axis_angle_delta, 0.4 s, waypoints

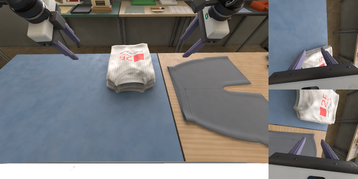R 566 -223 240, 46 7 -88, 88 3 47, 70. L 548 251 240, 46 -3 -89, 89 3 46, 70. Base. Head 0 53. Camera 144 0 483, 61 0 -80, 0 -100 0

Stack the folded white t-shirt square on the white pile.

right position: -2.3 -1.5 0.0; rotation: 0.03 1.00 0.02 2.7
left position: -2.5 1.2 0.1; rotation: 0.00 1.00 0.00 2.3
base: 0.0 0.0 0.0
